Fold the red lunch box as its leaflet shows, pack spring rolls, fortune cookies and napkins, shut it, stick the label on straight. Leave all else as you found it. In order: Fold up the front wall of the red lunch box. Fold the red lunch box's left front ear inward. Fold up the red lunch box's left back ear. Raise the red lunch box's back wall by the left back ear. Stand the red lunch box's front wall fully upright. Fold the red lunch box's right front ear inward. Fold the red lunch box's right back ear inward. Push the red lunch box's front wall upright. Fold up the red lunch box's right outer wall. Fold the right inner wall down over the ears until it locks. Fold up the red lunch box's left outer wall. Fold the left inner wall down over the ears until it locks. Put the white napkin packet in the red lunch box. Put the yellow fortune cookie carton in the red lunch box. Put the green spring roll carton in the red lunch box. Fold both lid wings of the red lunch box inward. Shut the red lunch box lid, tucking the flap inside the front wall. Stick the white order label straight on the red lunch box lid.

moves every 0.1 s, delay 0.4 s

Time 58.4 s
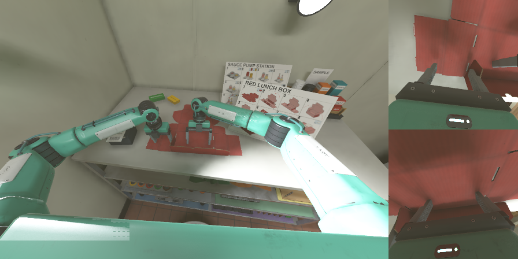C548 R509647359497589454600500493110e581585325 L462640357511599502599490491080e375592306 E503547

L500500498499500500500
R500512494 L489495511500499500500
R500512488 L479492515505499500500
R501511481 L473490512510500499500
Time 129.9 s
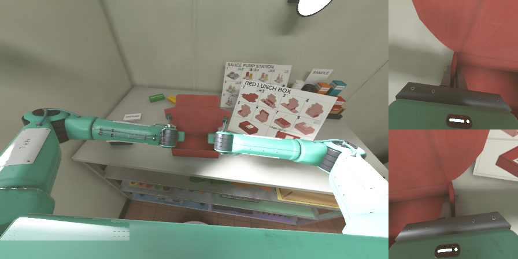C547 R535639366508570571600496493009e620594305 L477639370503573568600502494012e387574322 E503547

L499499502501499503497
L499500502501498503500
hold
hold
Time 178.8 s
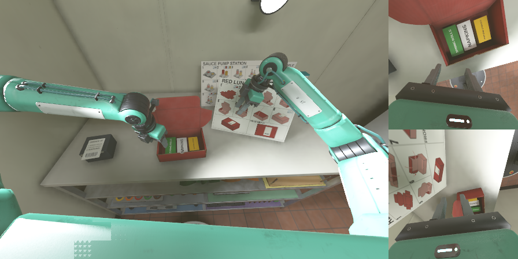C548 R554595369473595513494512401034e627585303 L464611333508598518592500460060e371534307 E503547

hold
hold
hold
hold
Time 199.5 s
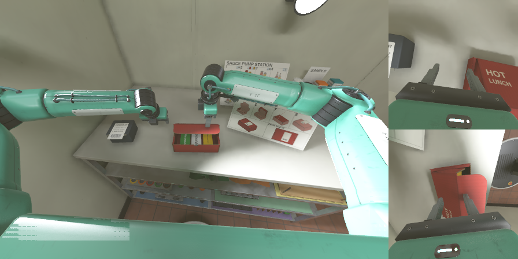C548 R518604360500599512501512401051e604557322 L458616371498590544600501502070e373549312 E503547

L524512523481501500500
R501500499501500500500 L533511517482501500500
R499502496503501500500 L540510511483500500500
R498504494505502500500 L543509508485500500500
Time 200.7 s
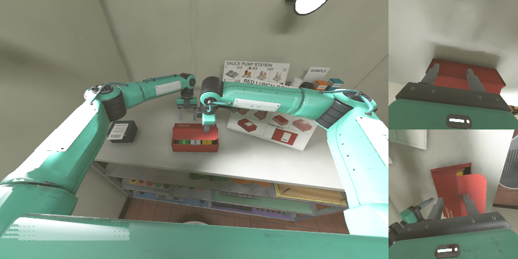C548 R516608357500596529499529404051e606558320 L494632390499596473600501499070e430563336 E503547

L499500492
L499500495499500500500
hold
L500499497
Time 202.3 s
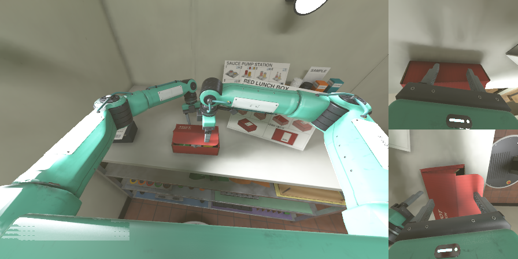C548 R516612350500600509498509400100e605561320 L505636386523591464597476499070e433571335 E503547

R500502500501500500500
hold
R500500499
L501499498500501500500
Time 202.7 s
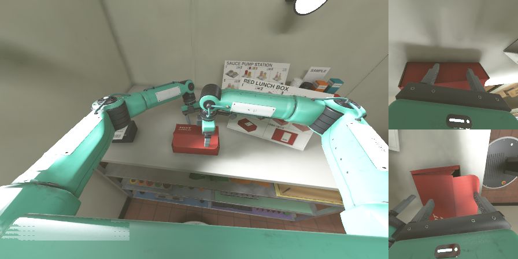C548 R516617348500600505498505400100e605564320 L506636385526589464596471499070e430573335 E503547

L504499495500502500500
L507499492500504500500
R501503500501502500500 L507499491500505500500
R503506501503505500500 L506499492500504500500
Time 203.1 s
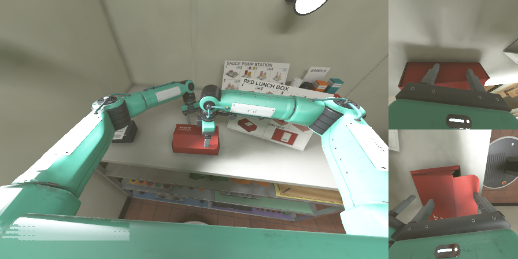C548 R516618348500600506498506400100e605565320 L506636385526589464596472499070e430573335 E503547

R503509505505505500500 L504499495
R502509509507503500500
R501506514509501499500
R501501517509500499500 L499499498
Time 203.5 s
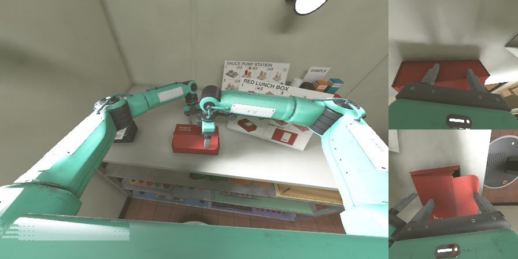C548 R517619348500600506496506400100e605565320 L508636383524589462596472494070e432573335 E503547

R500498518507500500500
R501497516 L499499497500501500500
R501498510503500500500
R500498504
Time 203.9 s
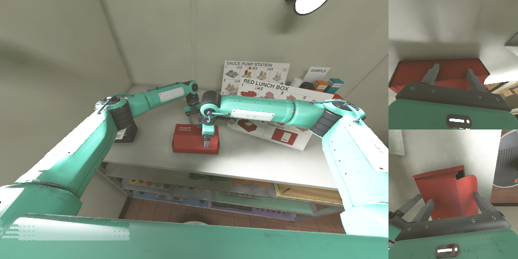C548 R518622352501599516492516402101e606566320 L509636382524589462596472493070e432573335 E503547

hold
hold
R500499501501500500460
R500499501501500500460
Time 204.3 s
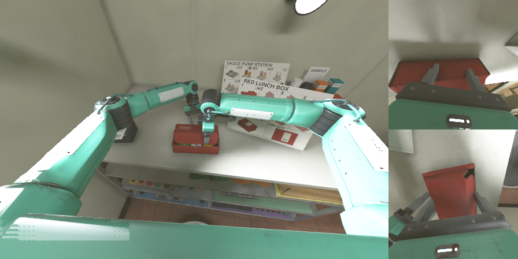C548 R518621358501598520492520402101e606566320 L509636382524590463596472493070e432573335 E503547

R500499500501500499460
R500499500501500499477
hold
hold
R500500500502500500500
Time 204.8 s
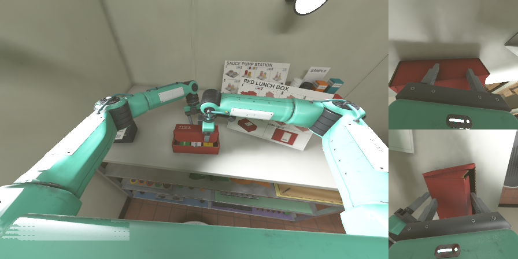C548 R518621358501598521492521402073e606566320 L509636382524590463596472493070e432573335 E503547

R499500498505500500500
R497501495509500500500
R496502493513499499500
R495505491513499499500
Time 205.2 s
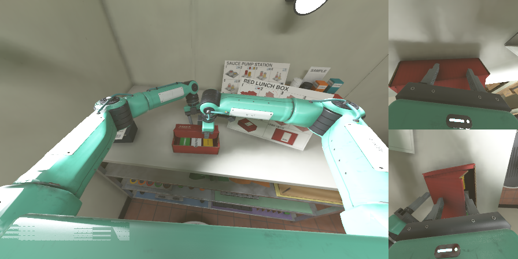C548 R518621358502598521493521403050e605565320 L509636382524590463596472493070e432573335 E503547

R496509489512499500500
R497510488
R499508487496499500500
R499506485488500500500 L500499499
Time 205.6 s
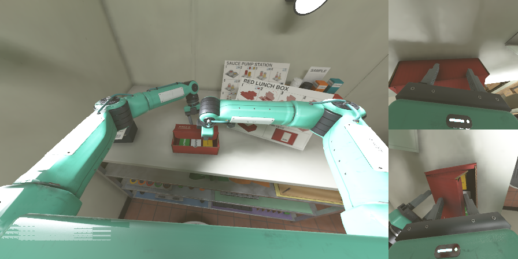C548 R517622356503594535494535407051e606566320 L509636382524589462596472493070e432573335 E503547

R499506484484500500500
R499507483483499500500
R499506485484500501500
R499509487486500501500
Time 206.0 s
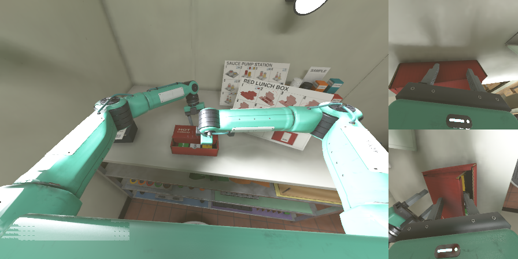C548 R516626351502593537494537407051e606568320 L509636382524589462596472493070e432573335 E503547

R500515491489499500500
R500518493490499499500
R500521494490499499500
R500520495490499500500
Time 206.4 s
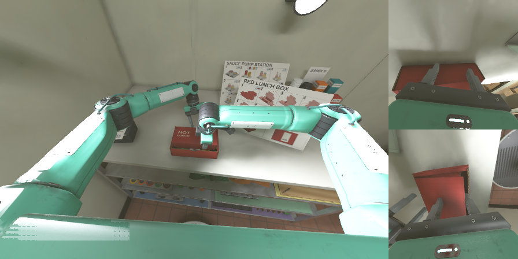C548 R516627346500598520493520402055e606570320 L509636382524589462596472492070e432573336 E503547

hold
hold
hold
hold
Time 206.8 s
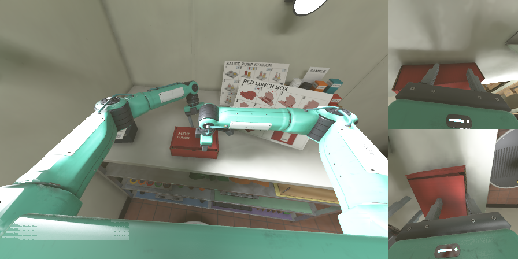C547 R515630346500598518493518402058e606571320 L509636382524590462596472492070e432573336 E503547

hold
hold
hold
hold
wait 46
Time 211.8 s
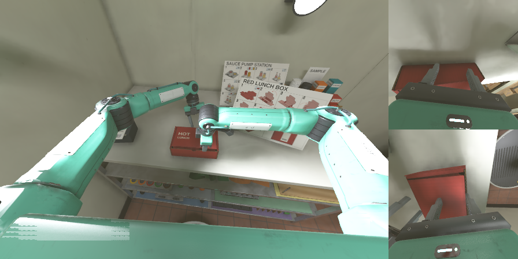C547 R515630346500598518493518402057e606572320 L509636383524590462596472492070e433573336 E503547

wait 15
R500506496491500499500e495500502
R499498496491502499500
R498493490
R497494484495502500500
R497499480496501500500
R498504481
R499505488
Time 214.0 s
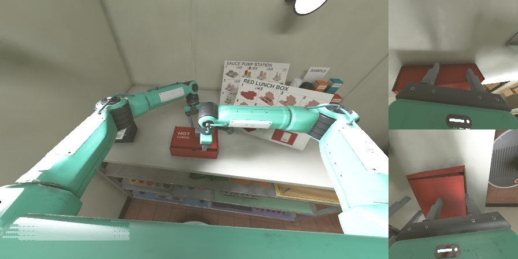C548 R515628345501599515492515401055e605570320 L509636382524589462596472493070e433573336 E503547

R500503495498500500500
hold
hold
R500499499500500500500
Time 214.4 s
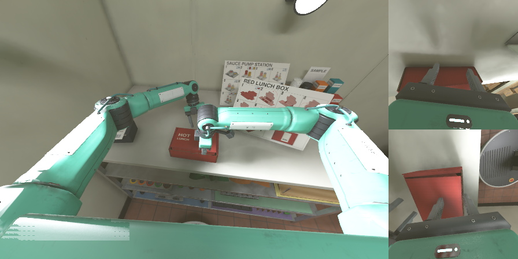C548 R514628338501599512491512401050e605570320 L509636382524589462596472492070e432573335 E503547

hold
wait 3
R499504499
R498509499499500500500
R498512498
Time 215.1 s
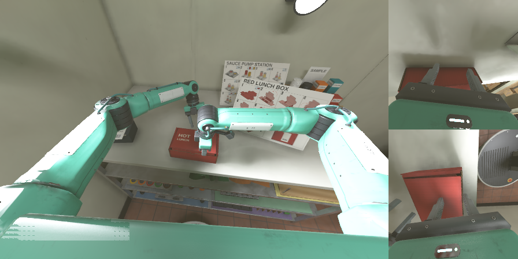C548 R514628338501599511491511401050e605570320 L509636382524589462596472493070e432573335 E503547

R499512498499500500500 L499499499
R499511498
hold
hold
hold
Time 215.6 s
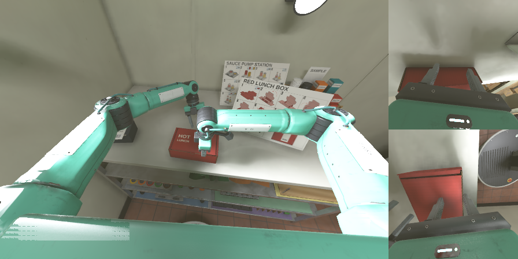C548 R514631338501599510491510401050e604572320 L509636382524589462596472493070e432573336 E503547

R499500497 L500498498502500501465
R497490497501499501500 L499496497505501503500
R488480498503497504500 L498493495509501505500
R476474498505494508500 L498491492512501506500
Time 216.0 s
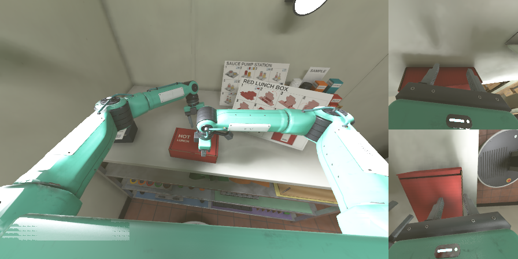C548 R514631338501600509491509401050e604572320 L509636382524589462596472493070e432573336 E503547

R460479501508488514500 L497490491513501507500
R446485505512484519500 L497490492513501509500
R439488507514483521500 L497489493514502509500
R438488507515483521500 L494487492514502508500
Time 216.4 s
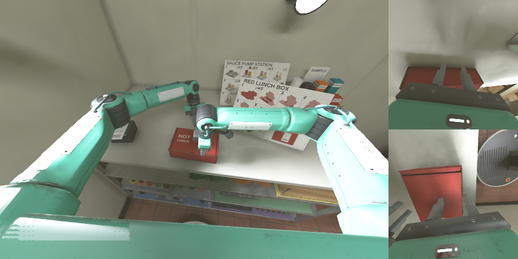C548 R512627337498599510492510401050e604570320 L509635381519593469597476490035e429570335 E503547

R438487507517484521500 L483481492511501506500e484477499
R439486506519485521500 L473476492507500504500
R439485506520485520500e479521501 L467474494503500502500
R439485505521486520500e476523500 L467476495
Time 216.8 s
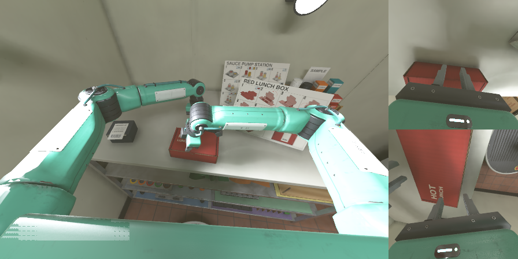C548 R491620340471593522509526404050e598573322 L508630378507599488598491484035e425562336 E503547

R440485506522487520500 L474482497
R442485505522489519500 L483488497
R443484505524490519500 L492493498
R444485505524492519500e460548483
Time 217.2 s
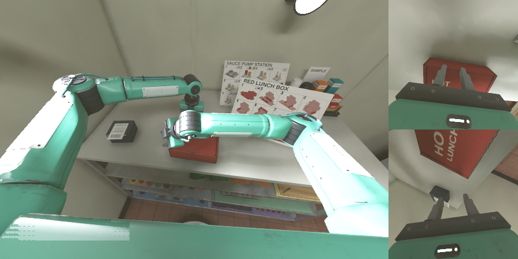C548 R464614343440572534518554418050e589582323 L498621375501600501599499483035e414553334 E503547

R450495507520494515500e456564469
R457507508514496511500e454569458
R472515508508499506500e465549464
R485516506e479526478 L501499498
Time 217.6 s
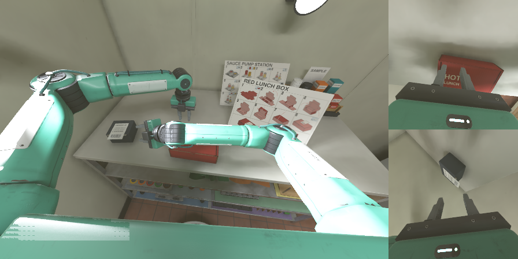C548 R439608346417539540512582444050e576595321 L489615374501600500599499483035e407550331 E503547

R495510503e490512489
R500503500e497504496
hold
hold
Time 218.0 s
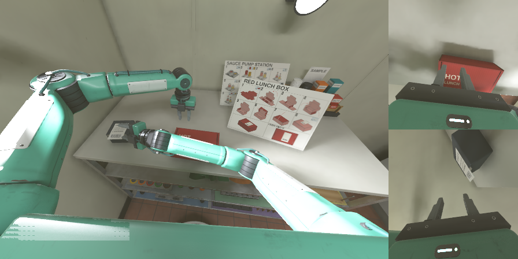C548 R420610350410517540502593464050e558619308 L490615375501600500599499483035e407550331 E503547

hold
hold
hold
R501499499 L502499499
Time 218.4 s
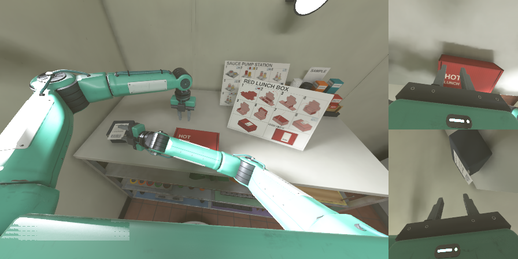C548 R419613351410517541501593464050e555622305 L490616374501600500599499483035e407550332 E503547

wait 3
R498507500500500500488e496505496
R495516501e492511489
R493523502e489515484
R492526503500499501500e487514483
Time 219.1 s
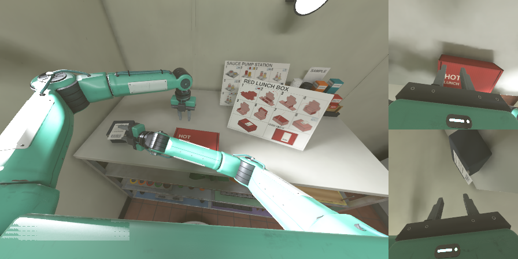C548 R419613351410517541501593464050e555622305 L490616374501600500599499483035e407550332 E503547

R491526504e486510486
R489521505e484505491
R487512505e483501495
R487504505
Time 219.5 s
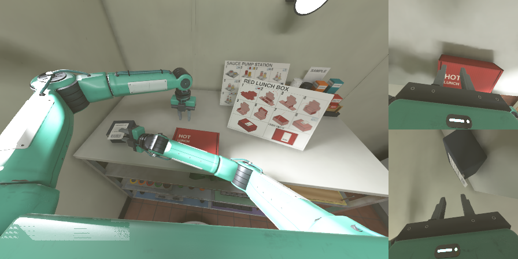C548 R416619351410517541501593464038e552627300 L490615374501600500599499483035e407550332 E503547

R488499505
R489498504
R489499504
R489499503
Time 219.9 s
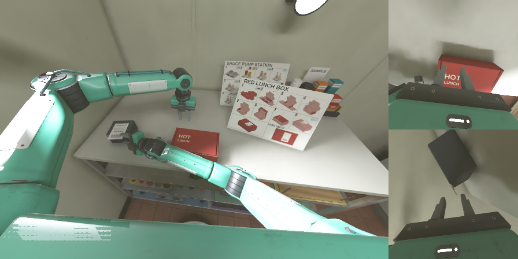C548 R411629354410516540501593464038e544629295 L490616374501600500599499483035e408550332 E503547

R494499502
hold
hold
hold
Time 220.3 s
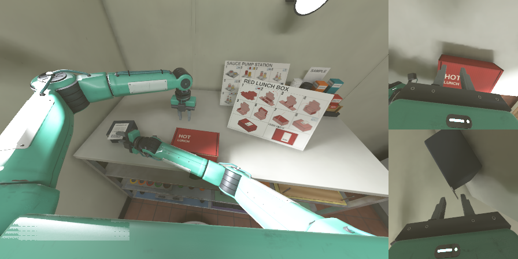C548 R406629357410516540501593464038e540627297 L490615374501600500599499483035e408550332 E503547

hold
hold
R501498498
hold
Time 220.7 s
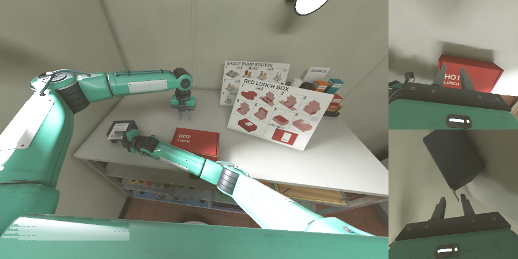C548 R404629357410516540501593464038e538626297 L490615374501600500599499483035e408550332 E503547

hold
hold
R501499499500500500462
hold
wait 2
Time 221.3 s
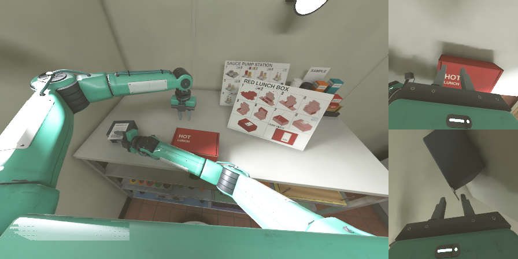C548 R404629357410516540501593464038e538626297 L490615374501600500599499483035e408550332 E503547

R501496499
R501492499
R501487501
R501485503
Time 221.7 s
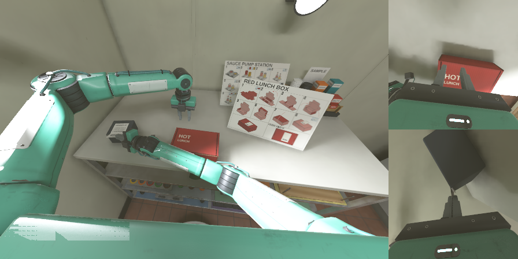C548 R404629357410517540501593464000e538626297 L490615374501600500599499483035e408550332 E503547

R501483506
R500483507
R500481509
R500479510
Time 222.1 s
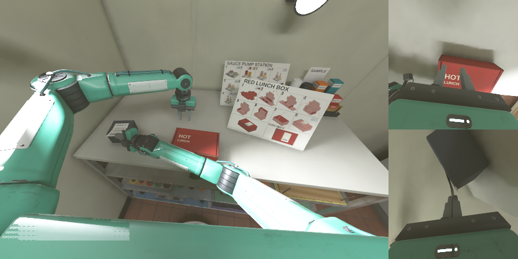C548 R404626358410517540501593464000e538625298 L490615374501600500599499483035e408550332 E503547

R501476510
R501474509
R507474506
R518475501501501500500
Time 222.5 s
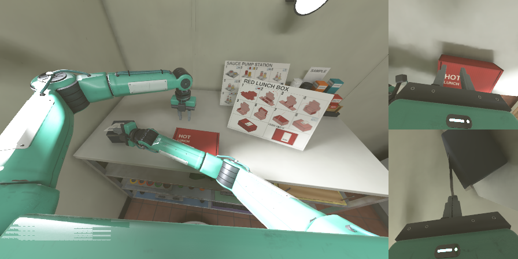C548 R404619361410517540501593464000e538621302 L490615374501600500599499483035e408550332 E503547

R533482500500502500500
R549492502500502500500
R558500503500502500500
R561502502500503500500e555510498
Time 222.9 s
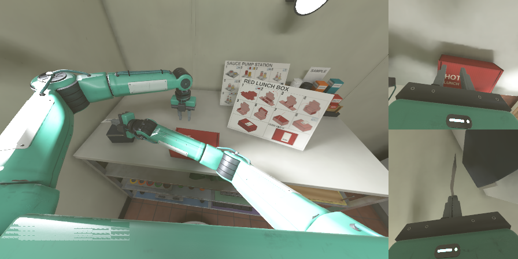C548 R406608366410517540501593464000e540615307 L490616374501600500599499483035e408550332 E503547

R561502498500503500500
R561502494500503500500
R559503489500503500500
R559502484500504500500
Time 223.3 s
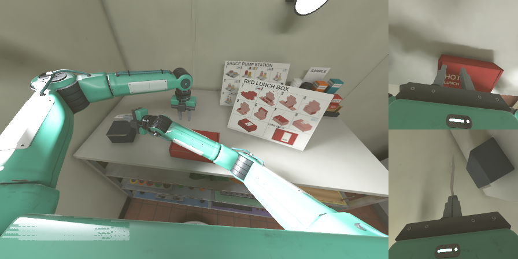C548 R424605367411517543500593464000e555619307 L490615374501600500599499483035e408550332 E503547

R558503480500504500500
R556503477500504500500
R556503477500504500500
R556503477500503501500e552501468
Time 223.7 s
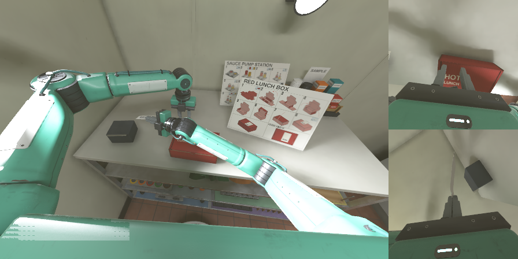C548 R453606364414517548499593464000e583626299 L490616374501600500599499483035e407550331 E503547

R557503478501503501500e553496467
R556503479501504500500e552492464
R554503481500504500500e549488463
R551503483500503501500e545486463
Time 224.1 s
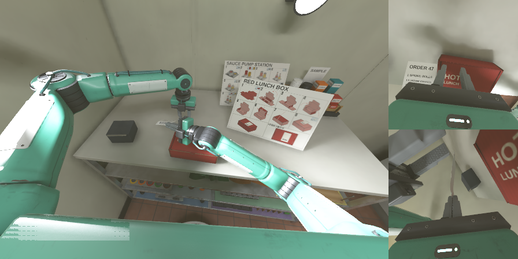C548 R474607355417518552497593464000e598630289 L490615374501600500599499483035e407550332 E503547

R538506489500502501500e530493468
R521512499e513499480
R507512504500501500500e503500493
R502506503e501500499
